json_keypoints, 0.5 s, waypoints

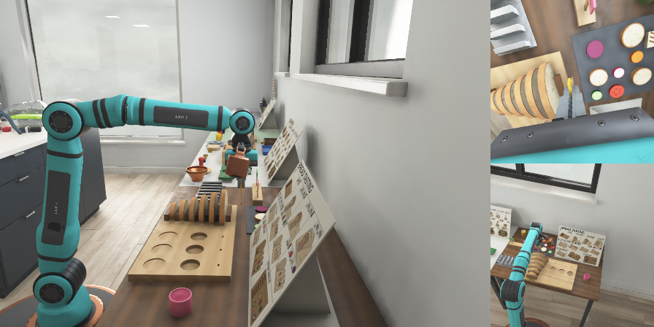R 694 -167 131, 0 1 -100, 93 -36 0, 3. Base. Camera 318 -1196 520, 34 90 -27, 94 -35 1
{"arm": {"points": [693.9, -167.8, 251.0, 683.6, -162.9, 131.0, 705.4, -171.3, 131.0]}, "base": [0.0, 0.0, 0.000]}

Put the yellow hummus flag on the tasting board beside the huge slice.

{"arm": {"points": [609.1, -276.8, 245.2, 600.0, -273.4, 125.2, 618.6, -280.6, 125.3]}}
